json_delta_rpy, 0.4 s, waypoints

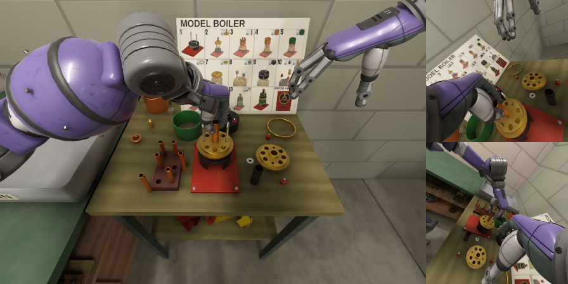R 472 -216 223, 0 0 -100, 26 96 0, 96, tips 15 -12 123, 21 106 124, 4 106 125, -13 107 122. L 487 -5 134, 5 -3 -100, -82 57 -6, 9, tips 16 -34 124, 24 -59 125, 7 -58 125, -10 -44 55. Base. Head 0 48. Camera 187 0 411, 67 0 -74, 0 -100 0

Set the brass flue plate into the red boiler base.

{"right": {"position": {"x": -0.3, "y": -0.1, "z": 0.1}}, "left": {"position": {"x": 0.3, "y": 0.0, "z": -14.9}, "grip": 0.00, "thumb": {"thumb_x": 0.0, "thumb_y": -4.1, "thumb_z": -1.4}, "index": {"index_x": -0.5, "index_y": 2.5, "index_z": -0.5}, "middle": {"middle_x": -0.5, "middle_y": 2.5, "middle_z": -1.0}, "ring": {"ring_x": 0.0, "ring_y": 0.0, "ring_z": -0.1}}}
